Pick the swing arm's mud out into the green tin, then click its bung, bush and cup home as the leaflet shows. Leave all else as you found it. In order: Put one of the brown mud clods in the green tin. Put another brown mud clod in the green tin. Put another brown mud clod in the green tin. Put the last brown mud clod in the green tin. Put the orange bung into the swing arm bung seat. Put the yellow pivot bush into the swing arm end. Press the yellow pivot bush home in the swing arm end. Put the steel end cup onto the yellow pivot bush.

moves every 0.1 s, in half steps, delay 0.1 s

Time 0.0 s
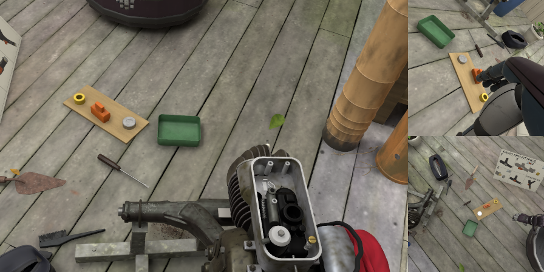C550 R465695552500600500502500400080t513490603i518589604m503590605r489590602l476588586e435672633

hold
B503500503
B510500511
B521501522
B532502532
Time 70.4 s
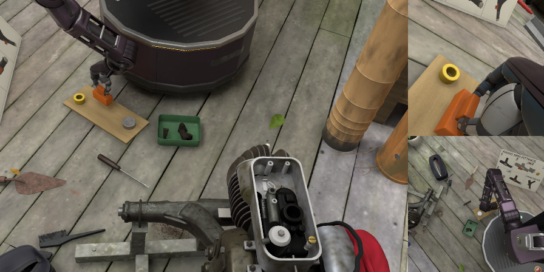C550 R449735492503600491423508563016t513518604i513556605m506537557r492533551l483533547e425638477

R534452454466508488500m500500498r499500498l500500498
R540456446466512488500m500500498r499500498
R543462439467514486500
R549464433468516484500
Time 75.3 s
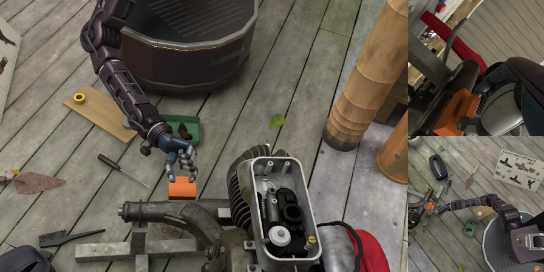C550 R510705392504497400600500504016t513518604i513556605m506538553r492536547l482535543e452688490

R500500487
R501500485
R501500485
hold
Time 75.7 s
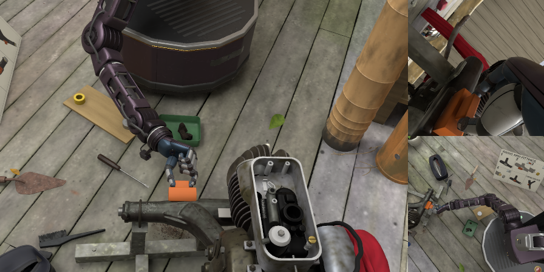C550 R510705389504497400600500504016t513518604i513556605m506538553r492536547l482535543e453687487

hold
hold
R501504489t505539483i507465481
R503508479499500502500t505539482i507464480
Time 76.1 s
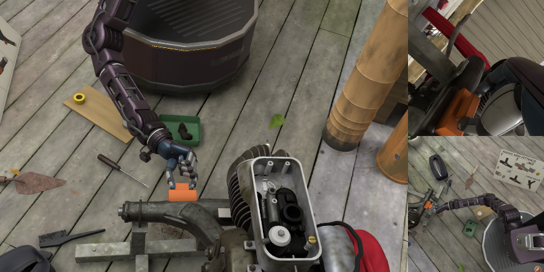C550 R510705388504497400600500504016t513518604i513556605m506538553r492536547l482535543e454687486

R503506477
R501504480
R501502480
R500504482
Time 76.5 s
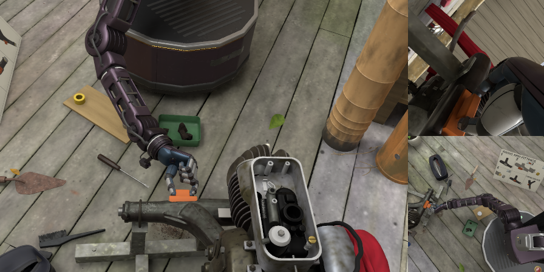C550 R511706384505496400600500505016t512518604i512556605m506538553r492536547l482535543e456685482

R500504478
R500504473
R501502476
R499502479
